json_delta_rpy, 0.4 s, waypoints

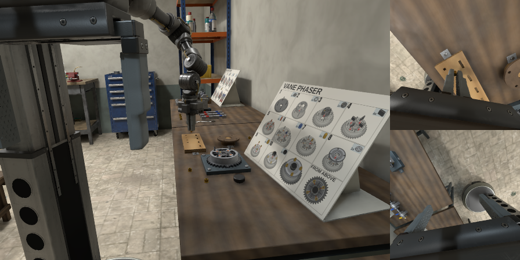R 349 -451 296, 0 0 -100, -100 -9 0, 110. L 265 430 53, 0 0 -100, 89 -45 0, 7. Base. Camera 493 -627 352, -19 94 -27, 98 19 -3

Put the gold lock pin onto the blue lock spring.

{"right": {"position": {"x": 0.1, "y": -0.3, "z": -0.2}}, "left": {"position": {"x": 41.1, "y": -61.6, "z": 37.2}, "rotation": {"roll": 0.1, "pitch": 0.3, "yaw": 19.3}, "grip": 0.06}, "base": {"forward": 0.1, "left": 0.0, "turn_left": 0.0}}
